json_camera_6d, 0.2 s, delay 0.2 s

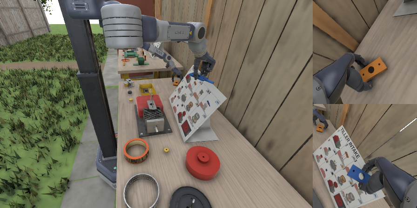R 219 -142 706, -2 83 56, 80 -33 51, 35, tips 15 21 124, 24 71 125, 7 71 125, -10 43 56, -22 42 51. L 204 -227 1389, -2 83 56, -95 -19 26, 58, tips 15 -11 124, 24 -83 125, 6 -83 125, -10 -40 66, -21 -39 60. Base. Camera 606, 1 -83 -56
{"right": {"position": [0.219, -0.142, 0.706], "rotation": [-0.601, -0.457, 0.656, 0.799, -0.326, 0.505], "gripper": 0.035, "thumb": [0.015, 0.021, 0.124], "index": [0.024, 0.071, 0.125], "middle": [0.007, 0.071, 0.125], "ring": [-0.010, 0.043, 0.056], "little": [-0.022, 0.042, 0.051]}, "left": {"position": [0.204, -0.227, 1.389], "rotation": [-0.323, 0.523, -0.789, -0.946, -0.195, 0.258], "gripper": 0.058, "thumb": [0.015, -0.011, 0.124], "index": [0.024, -0.083, 0.125], "middle": [0.006, -0.083, 0.125], "ring": [-0.010, -0.040, 0.066], "little": [-0.021, -0.039, 0.060]}, "base": [0.000, 0.000, 0.000]}

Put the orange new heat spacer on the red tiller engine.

{"right": {"position": [0.219, -0.143, 0.706], "rotation": [-0.601, -0.456, 0.657, 0.799, -0.327, 0.505], "gripper": 0.020, "thumb": [0.017, 0.042, 0.119], "index": [0.023, 0.059, 0.123], "middle": [0.006, 0.063, 0.122], "ring": [-0.010, 0.044, 0.056], "little": [-0.021, 0.041, 0.051]}, "left": {"position": [0.204, -0.224, 1.391], "rotation": [-0.322, 0.524, -0.788, -0.947, -0.194, 0.257], "gripper": 0.026, "thumb": [0.016, -0.027, 0.123], "index": [0.023, -0.072, 0.124], "middle": [0.006, -0.073, 0.124], "ring": [-0.010, -0.040, 0.064], "little": [-0.021, -0.039, 0.058]}, "base": [0.000, 0.000, 0.000]}
